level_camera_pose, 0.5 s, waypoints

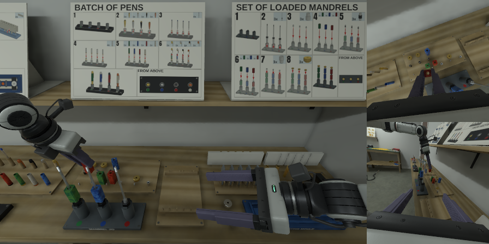R 60 366 259, -89 34 29, 31 0 95, 100. L -322 391 390, 8 93 37, 97 1 -23, 21. Base. Head 4 31. Camera 1366, 0 52 86, 100 0 0
R515592315411534529531500595100 L419598348508593537597501477021 B500500500 E500500

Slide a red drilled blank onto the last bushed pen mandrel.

L453566327501593538600500499011
